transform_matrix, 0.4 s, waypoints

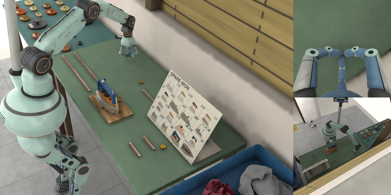R 586 205 38, 0 0 -100, 100 2 0, 13, tips 0 -15 132, 13 7 133, -12 7 133. Base. Camera -293 -1497 1246, 40 67 -63, 86 -51 0
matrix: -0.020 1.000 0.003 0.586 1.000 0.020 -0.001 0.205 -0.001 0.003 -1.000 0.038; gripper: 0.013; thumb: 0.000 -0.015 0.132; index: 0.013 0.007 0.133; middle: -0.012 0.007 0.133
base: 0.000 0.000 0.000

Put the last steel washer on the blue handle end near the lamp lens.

matrix: -0.019 1.000 -0.001 0.499 1.000 0.019 -0.002 0.091 -0.002 -0.001 -1.000 0.078; gripper: 0.000; thumb: 0.000 -0.012 0.130; index: 0.008 0.004 0.129; middle: -0.007 0.004 0.129
